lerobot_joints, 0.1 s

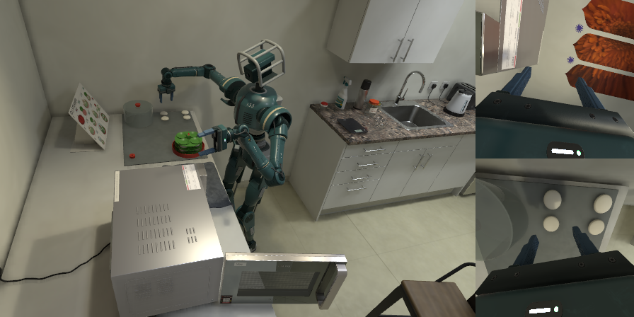R joints 83 97 -82 92 82 -92 84, 326 -615 1063, -2 -15 -99, -100 -1 2, 68. L joints 42 44 -12 125 23 -70 122, 560 291 1309, 100 -2 -9, 9 -2 100, 88. Torso joints 482. Base. Camera 1120 1242 2056, -51 -63 -59, -82 56 11
{"right_j1.pos": 82.9, "right_j2.pos": 96.8, "right_j3.pos": -81.8, "right_j4.pos": 92.0, "right_j5.pos": 82.3, "right_j6.pos": -91.7, "right_j7.pos": 84.4, "right_grip.pos": 62, "left_j1.pos": 42.2, "left_j2.pos": 44.0, "left_j3.pos": -12.1, "left_j4.pos": 125.0, "left_j5.pos": 23.0, "left_j6.pos": -70.3, "left_j7.pos": 122.1, "left_grip.pos": 80, "t1.pos": 482.4, "forward.pos": 0.0, "left.pos": 0.0, "turn_left.pos": 0.0}

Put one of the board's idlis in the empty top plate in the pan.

{"right_j1.pos": 80.7, "right_j2.pos": 95.4, "right_j3.pos": -83.3, "right_j4.pos": 84.4, "right_j5.pos": 81.1, "right_j6.pos": -88.0, "right_j7.pos": 86.8, "right_grip.pos": 62, "left_j1.pos": 42.2, "left_j2.pos": 44.0, "left_j3.pos": -12.1, "left_j4.pos": 125.0, "left_j5.pos": 23.0, "left_j6.pos": -70.3, "left_j7.pos": 122.1, "left_grip.pos": 80, "t1.pos": 482.5, "forward.pos": 0.1, "left.pos": 0.2, "turn_left.pos": 0.0}
